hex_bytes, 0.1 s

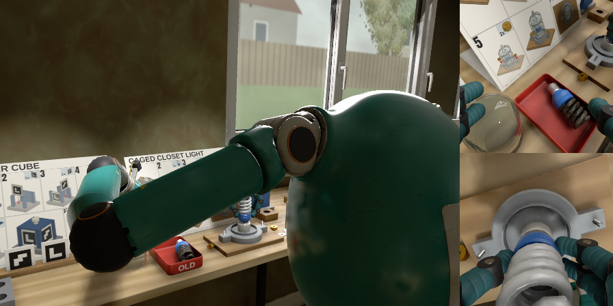R 59 413 1111, 0 100 -1, 94 1 33, 37, tips 0 -28 145, 12 25 146, -12 26 146. L -214 331 917, 22 60 77, 96 0 -27, 99, tips 0 59 146, 12 -57 146, -12 -57 147. Base. Camera 512, 0 19 98, 100 -3 0

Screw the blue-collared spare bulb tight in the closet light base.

8028078037F97FAA7BD2C8008008008008008008008008007BC77C7937AC81283A369800800800800800800800800800800800800
